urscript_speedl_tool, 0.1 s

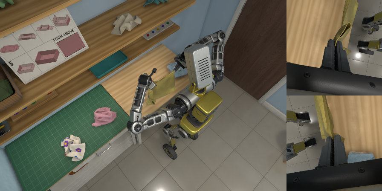R 230 1155 906, -36 93 -9, -63 -18 75, 4. L 31 1084 738, 24 84 49, 62 26 -74, 3. Base. Camera 2303, -2 86 50, 100 3 0

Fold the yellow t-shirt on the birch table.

speedl(in_tool([-0.029, 0.026, 0.081, 0.03, -0.04, 0.00]), a=5) # right
rq_move(254) # right
speedl(in_tool([-0.043, -0.025, 0.078, 0.01, -0.13, 0.04]), a=5) # left
rq_move(255) # left
set_base([0.000, 0.000, 0.00])
